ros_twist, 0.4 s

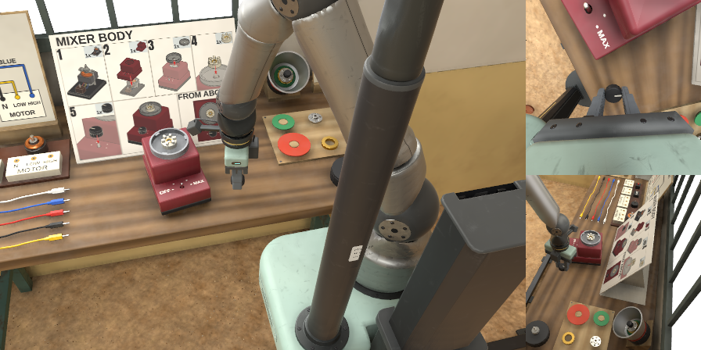R 336 209 62, 0 0 -100, 97 -23 0, 30. Camera -381 353 884, 64 -18 -74, -24 -97 3

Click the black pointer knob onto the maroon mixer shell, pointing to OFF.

twist: {linear: {x: 0.003, y: 0.063, z: 0.046}, angular: {x: 0.00, y: -0.01, z: 1.40}}
gripper: {position: 0.001}
